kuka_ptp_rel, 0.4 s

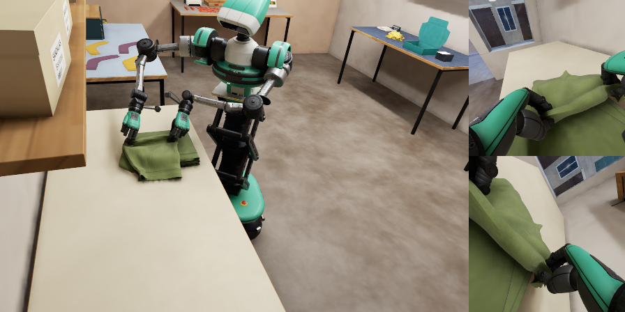R joints 79 68 -98 95 -132 24 -167, 585 -332 880, 33 -23 -91, 80 58 15, 0, tips 26 46 122, 21 62 126, 5 48 121, -10 43 56, -22 42 51. L joints 60 -6 -88 82 6 -93 131, 464 -181 876, 33 -34 -88, -80 -59 -7, 2, tips 18 -41 123, 26 -58 126, 6 -58 125, -10 -43 56, -22 -41 51. Torso joints 289. Base. Camera 1709 512 1748, -80 -23 -56, -34 94 9

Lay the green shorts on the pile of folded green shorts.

R: PTP_REL {A1 -1.48, A2 2.63, A3 0.71, A4 4.83, A5 -3.83, A6 1.09, A7 2.74}
L: PTP_REL {A1 -1.42, A2 1.57, A3 -0.27, A4 4.45, A5 -0.22, A6 -3.05, A7 0.43}
L: GRIP(0.0)
